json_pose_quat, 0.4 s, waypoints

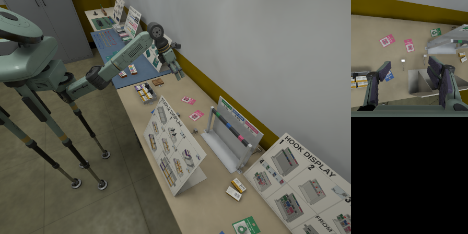R 894 -117 330, 38 -7 -92, 31 -93 20, 87. Base. Camera 792 -923 847, 8 68 -73, 99 -13 -2
{"arm": {"position": [0.894, -0.117, 0.330], "rotation": [0.069, 0.964, 0.174, 0.187], "gripper": 0.087}, "base": [0.000, 0.000, 0.000]}

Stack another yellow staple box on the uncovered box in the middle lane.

{"arm": {"position": [0.895, -0.117, 0.330], "rotation": [0.068, 0.964, 0.174, 0.186]}, "base": [0.014, -0.038, -0.001]}
